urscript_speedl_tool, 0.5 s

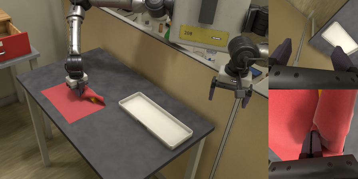R -251 853 1084, 0 100 0, 77 0 64, 2. L 327 549 691, 0 100 0, -94 0 34, 94. Base. Camera 876, 2 60 80, 100 -4 0

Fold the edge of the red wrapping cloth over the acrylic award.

speedl(in_tool([0.000, -0.002, 0.005, 0.00, 0.00, 0.00]), a=5) # right
rq_move(218) # right
speedl(in_tool([0.000, 0.000, 0.000, 0.00, 0.00, 0.00]), a=5) # left
rq_move(0) # left
set_base([0.000, 0.000, 0.000])
